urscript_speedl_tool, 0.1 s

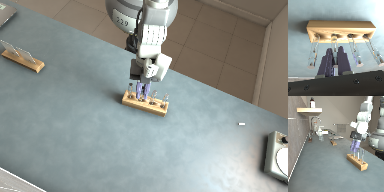R 68 627 355, -1 93 -36, 100 0 -4, 14. Camera 721, 10 87 48, 99 -12 0

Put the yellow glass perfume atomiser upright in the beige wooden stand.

speedl(in_tool([0.000, 0.000, 0.000, 0.00, 0.00, 0.00]), a=5)
rq_move(182)
